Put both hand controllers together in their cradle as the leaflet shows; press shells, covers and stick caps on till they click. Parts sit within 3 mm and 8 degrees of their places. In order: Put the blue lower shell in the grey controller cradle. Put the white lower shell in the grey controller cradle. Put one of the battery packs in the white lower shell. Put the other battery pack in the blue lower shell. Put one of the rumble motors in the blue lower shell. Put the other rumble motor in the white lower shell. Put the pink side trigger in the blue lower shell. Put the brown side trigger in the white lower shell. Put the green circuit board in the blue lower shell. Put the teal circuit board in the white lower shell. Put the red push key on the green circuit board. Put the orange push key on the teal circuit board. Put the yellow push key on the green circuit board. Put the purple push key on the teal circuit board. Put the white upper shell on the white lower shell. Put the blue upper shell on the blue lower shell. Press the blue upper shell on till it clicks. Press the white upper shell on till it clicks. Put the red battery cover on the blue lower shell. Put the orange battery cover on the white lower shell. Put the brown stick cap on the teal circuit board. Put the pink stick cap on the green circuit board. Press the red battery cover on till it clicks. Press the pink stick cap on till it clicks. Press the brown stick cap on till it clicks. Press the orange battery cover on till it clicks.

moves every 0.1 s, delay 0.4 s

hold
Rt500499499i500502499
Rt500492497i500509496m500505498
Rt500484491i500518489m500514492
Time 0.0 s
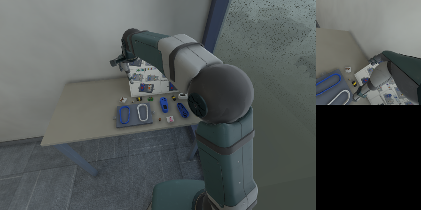C549 R461604391500600500449500586096t515488623i521606624m504606625e524540292 E504549

Rt500480487i500522485m500517488
Rt498484487i500518485m500516487
Rt500491491i500509491m500512490
Ri500503497
hold
Rt500501500i500498501m500499501
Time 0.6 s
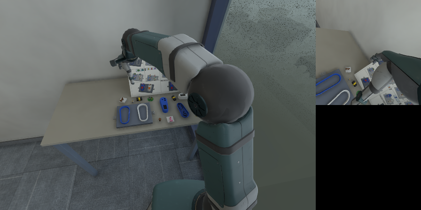C549 R461604391500600500449500586096t515473615i521621615m504619618e524540292 E504549

R506502500t500505505i500494505m500495505
R516505499501501499500
R529509499501502499500t500506506i500495504m500494504
R540512499502503498500t500502502i500495504m500494504
R548515499502503497500t500502501i500496503
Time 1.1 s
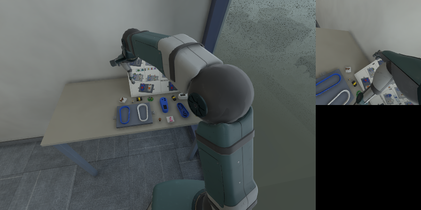C549 R461604391500600500449500586096t515464607i521630607m504630608e524540292 E504549

R552516499503504497500t500502501
R553517499503504497500t500503502
R553519499502504496500t500501501
R553521500501505496500t500505502i500494503m500496501
R552523500502505496500t500501500i500499500m500500501
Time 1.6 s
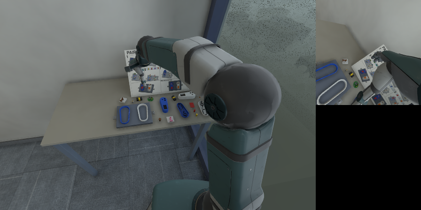C549 R478610390503600502452499588096t515470613i521621614m504621616e531537288 E504549

R552525500502505496500t500506503i500496502m500498501
R551526499502505496500t500498499i500503499m500502499
R550528499502505496500t500498499m500501499
R548530499501505496500
R544535500501504496500
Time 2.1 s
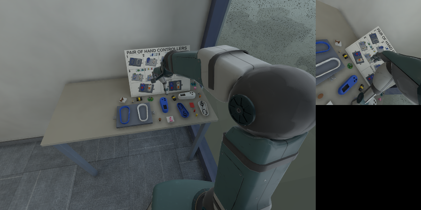C549 R505621390509599506460498592096t515475615i521617616m504619617e538535283 E504549

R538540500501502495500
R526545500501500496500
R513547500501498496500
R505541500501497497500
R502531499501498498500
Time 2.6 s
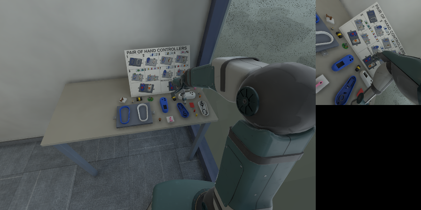C549 R530637389516598508468497595096t515474615i521620615m504620616e542535286 E504549

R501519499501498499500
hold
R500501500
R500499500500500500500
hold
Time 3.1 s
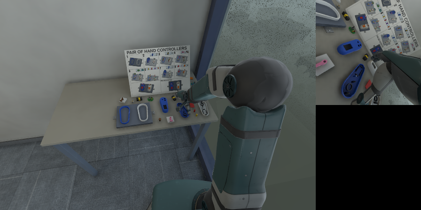C549 R538659389522597510465498594096t515474615i521620615m504620616e542541299 E504549

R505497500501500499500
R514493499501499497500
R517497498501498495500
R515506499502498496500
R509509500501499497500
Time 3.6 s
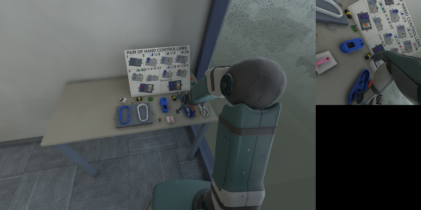C549 R538660389523597511465497593096t515474615i521620615m504620616e543542300 E504549

R505505500
hold
hold
R500501500t500500501i500498501m500500501
R500505500t500501501m501500500
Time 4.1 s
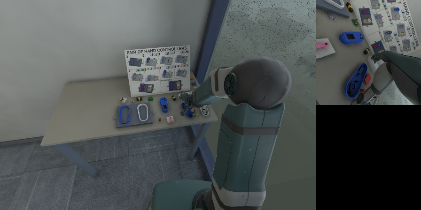C549 R544662389528595514462498592096t515474615i521620615m504620616e544542301 E504549

R500509499t500505503i500496502m500498501
R500511500t500501500i500499500m500499500
R499512500t500504502i500498501m500498501
R499511500t500505502i500498501m500498501
R500510500
R500507500t500498499i500502499m500501500
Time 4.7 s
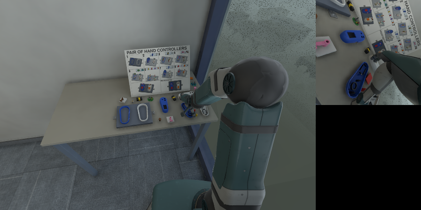C549 R545664389528595514462498593096t515475616i521618617m504620617e544543302 E504549

R500504500t500496498i500502499m500500501
Rt500496498
hold
Rt500501501i500497502m500495503
Rt500504503
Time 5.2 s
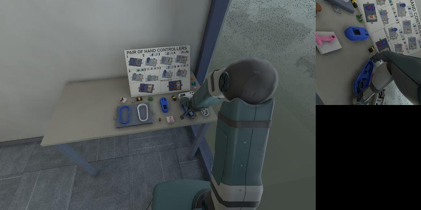C549 R545669389528595514462498592096t515480618i521616617m504618618e544546307 E504549

Ri500497502m500495503
Rt500503502i500497502m500495503
Rt500498499i500497502m499500500
Ri500497502m500501499
Ri500497502m500501499
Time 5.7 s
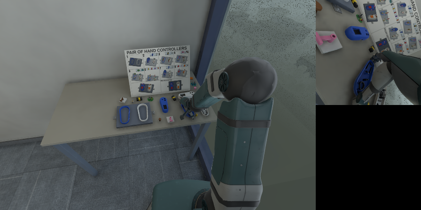C549 R545669389528595514462498592096t515479618i521614619m504614621e544546307 E504549

Rt500506502i500501500m500498501
Rt500510503i500498500m500496501
Rt500510503i500497500m500496501
Rt500507503i500495502
Ri500495502m500495501
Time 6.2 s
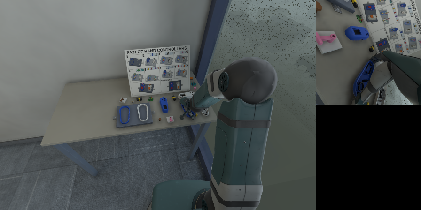C549 R545669389528595514462498592096t515478618i521612621m504613622e544546307 E504549

hold
Rm500496501
hold
E502500
E515502
E540506
E572511
E604516
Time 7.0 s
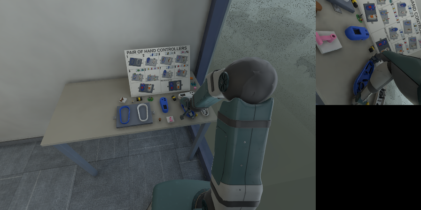C549 R545669389528595514462498593096t515480619i521611621m504612622e544546307 E504549

E629520
E646522
E651523
Rt500506502m501497501 E646522
E630520
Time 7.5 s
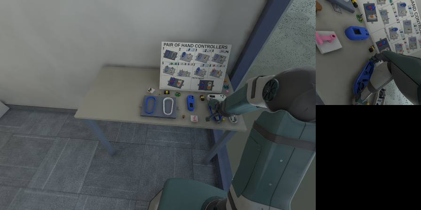C551 R592668367531595504493498600096t515480619i521611621m504612622e566545289 E522552

E605516
E572511
hold
hold
hold
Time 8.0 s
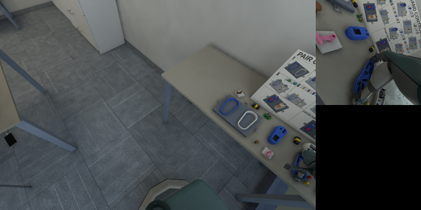C558 R659666266525595481565498576096t515481619i521611621m504612622e586543229 E566559

hold
hold
Rt501505502i499495502m500496501
hold
R500496500
R500486500501502501500
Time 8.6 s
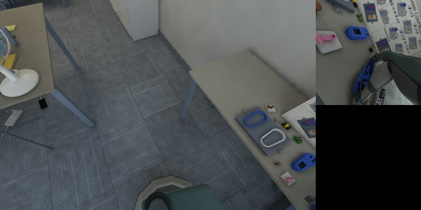C560 R662666236521595477578498563096t515481619i521611621m504612622e584542213 E577560

R499477501503505504500
R497472502506509507500
R492474505507511510500
R481480511508512511500
R472486517508512512500t499506502
R468490520508512513500
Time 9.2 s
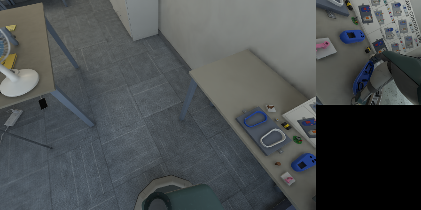C560 R662659236516596479581499559096t516480619i521610621m504611622e580540212 E577560

R466493521507512513500
R465495522506512514500
R464496523505512514500
R463498523504512514500
R462498524503512514500
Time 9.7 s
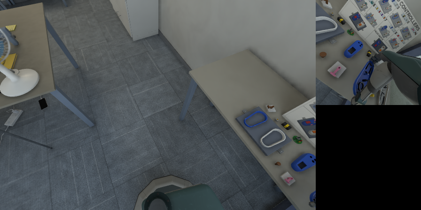C560 R648651244491599492591511540096t516480619i521611621m504611622e569535211 E577560

R461498525502513514500
R459499526501513514500
R456500527499513514500
R454500528498513513500
R453500528496513513500
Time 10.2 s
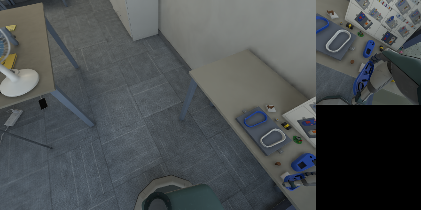C560 R628649256466594505593532520096t516480619i521611621m504611622e562532212 E577560

R451500528494513512500
R449501528492513511500
R447501527490512510500
R447502526489511508500
R447502525488511506500
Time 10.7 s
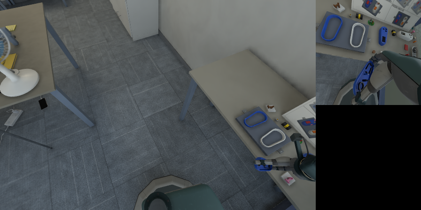C560 R603648270447584512584554496096t516480619i521611621m504611622e557531216 E577560

R447503523486510503500
R448504522485509501500
R448504521485509499500
R448504519485508496500
R447504518485507494500
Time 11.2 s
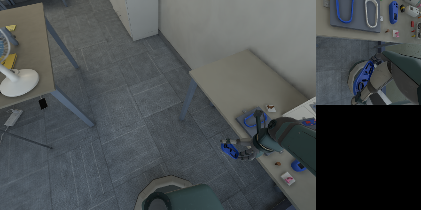C560 R573649284438578509571561466096t516480619i521611621m504611622e553533224 E577560

R448505517486507492500
R449505517487507490500
R451504515488506488500
R451504514489506487500
R453504513490505486500t498506502m501497501
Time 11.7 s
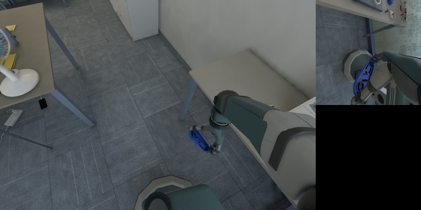C560 R542651295444583496567543440096t516480619i521611621m504611622e544538240 E577560

R456504512492505486500
R463503509494504487500
R472502507496503490500
R482502505497502494500
hold
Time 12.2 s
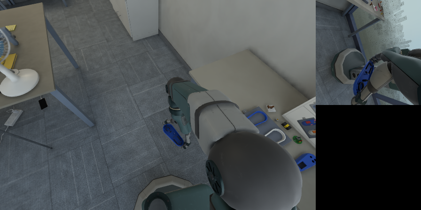C560 R515654301465592483566511426096t515480619i521611621m504612623e528550255 E577560

R500500501500500500500
Rt501506502
R501500500
hold
hold
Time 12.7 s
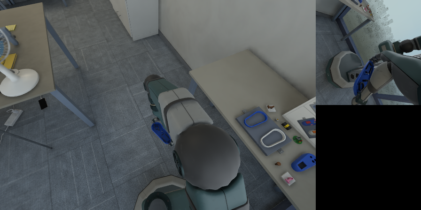C560 R504655304477595478564498423096t514480619i521611621m504612623e518559262 E577560

R501500500
hold
hold
hold
R500498500
R500492500e500493500
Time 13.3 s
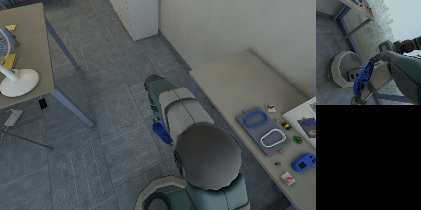C560 R505655304477595478564498423096t515481619i521611621m504612623e518558262 E577560

R500484500e500484500
R500478499e500478500
R500474499e500476499
R500474500e501477499
R500478500e500479500
R500479500e500480500
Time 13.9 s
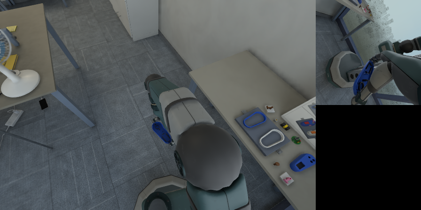C560 R505654304477595478564498423096t515481619i521611621m504612623e519558262 E577560

R500480500e500480500
R501481500e500480501
R501485500e500482502
Re499490502
hold
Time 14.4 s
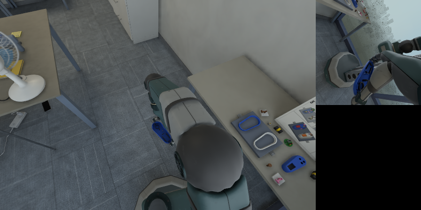C560 R505653304477595478564498423096t515481619i521611621m504612623e519558261 E577560

hold
hold
R500499499
hold
B500500497
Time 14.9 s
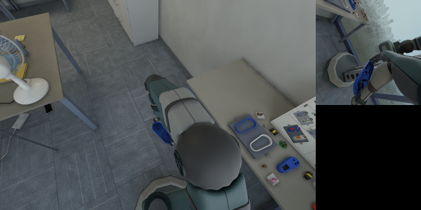C560 R505655304477595478564498423096t515481619i521611621m504612623e519558262 E577560

B500500491
B500500484
B500500477
B500500470
B500500464
B500500458
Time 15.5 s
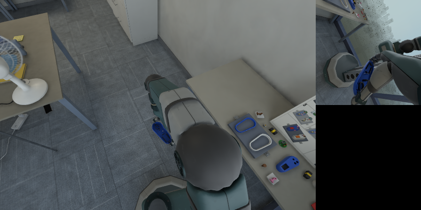C560 R505654304477595478564498423096t515481619i521611621m504612623e519558262 E577560

R501499500 B500500453
B500500447
R501500500 B500500442
R501500500 B500500436
B500500432
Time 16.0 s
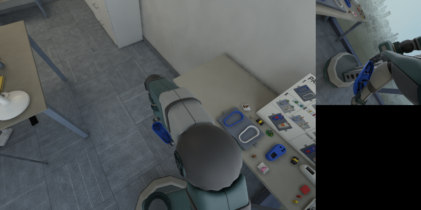C560 R505654304477595478564498423096t515481619i521611621m504612623e519558262 E577560

Ri500495502m499496501 B500500428
B500500425
B500500422
B500500420
B500500418
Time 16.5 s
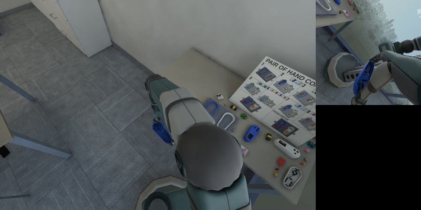C560 R505654304477595478564498423096t515481619i521611621m504612623e519558262 E577560

B500500416
B500500415
B500500415
Rt499505501i499496501m502496500 B500500415
B500500416
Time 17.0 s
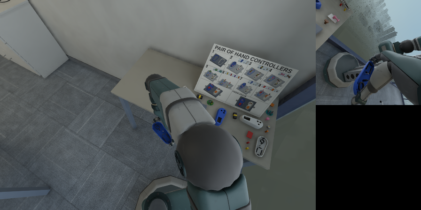C560 R505654304477595478564498423096t516481619i522610621m503612623e519558262 E577560

B500500418
B500500420
B500500422
B500500425
B500500429
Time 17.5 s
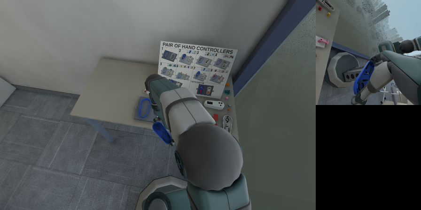C560 R505654304477595478564498423096t516482620i522611621m503613622e519558262 E577560

B500500433
B500500437
B500500442
B500500447
B500500453
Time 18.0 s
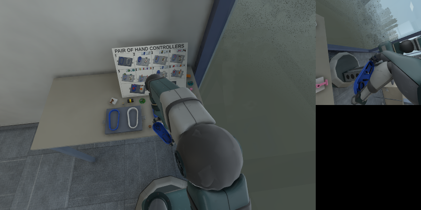C560 R505654304477595478564498423096t516482620i522611621m503613622e519558262 E577560

Rm502494501 B500500459
B500500465
R499500500 B500500472
B500500478
B500500485
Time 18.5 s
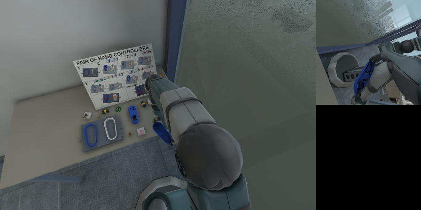C560 R505654304477595478564498423096t516482620i522611621m503613622e519558262 E577560

R499500499 B500500492
B499500498
B494500500
B486500500
B477500500
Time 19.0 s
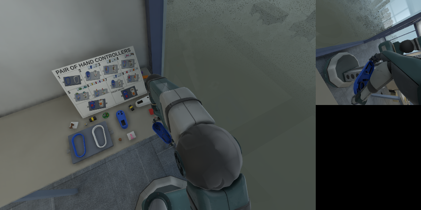C560 R505654304477595478564498423096t516482620i522611621m504613622e519558262 E577560

B469500501
B462500501
B456500501
B450500500
B444500500
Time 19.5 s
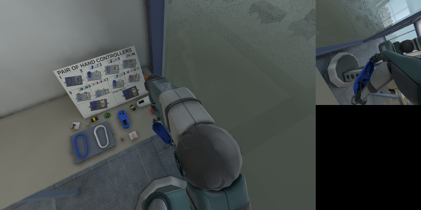C560 R505654304477595478564498423096t516482620i522611621m504613622e518558262 E577560

B439500500
B436500501
B433500501
B431500500
B429500500
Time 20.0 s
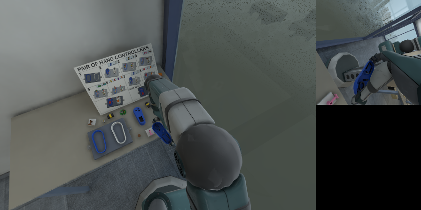C560 R505654304477595478564498423096t516482620i522611621m504613622e518558262 E577560

B429500500
B429500501
B431500501
B433500501
B437500500
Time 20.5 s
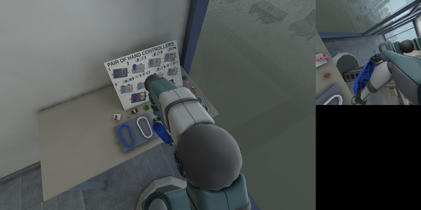C560 R505654304477595478564498423096t516482620i522611621m504613622e518558262 E577560

B441500500
B446500500
B451500500
B458500500
Ri497495501 B465500501
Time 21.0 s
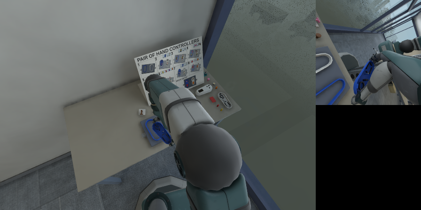C560 R505654304477595478564498423096t516482620i522611621m504613622e519558262 E577560

B472500501
B480500500
B488500500
B495500502
B500500512
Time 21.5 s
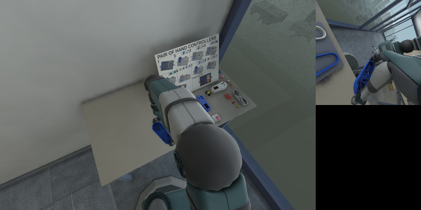C560 R505654304477595478564498423096t516482620i522611621m504613622e519558262 E577560

B501500530
R499499500 B500500547
B500500555
B500500554
B500500544
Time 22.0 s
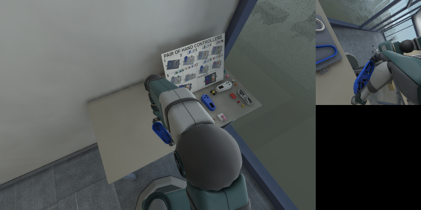C560 R505654304477595478564498423096t516482620i521611620m504612622e518558262 E577560

B500500526
hold
R503500500
R502500500
hold
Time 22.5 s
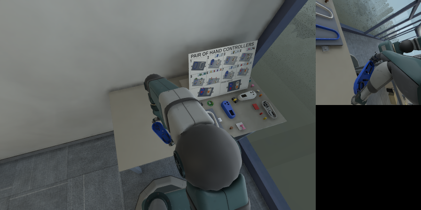C560 R504654304477595478564498423096t516482620i521611620m504612622e518558262 E577560

hold
R509501503500502500500t498504501i499495502
R519501507500505500500
R531502511500508500500
R540504514500511500500
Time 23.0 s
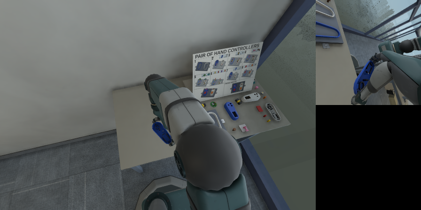C560 R505654304477595478564498423096t516482620i521611620m504612622e519558262 E577560

R545506516500512500500
R547508517500512500500
R547512516500512500500
R546515516500512500500
R544518516500511500500
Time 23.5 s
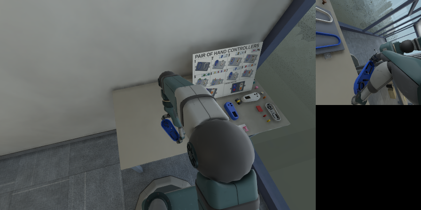C560 R517655308474595481554498416096t515482620i522611621m504613622e526560265 E577560

R541522516500510500500
R533527512501508500500
R523531508501505499500
R510528504500503499500
R502523502
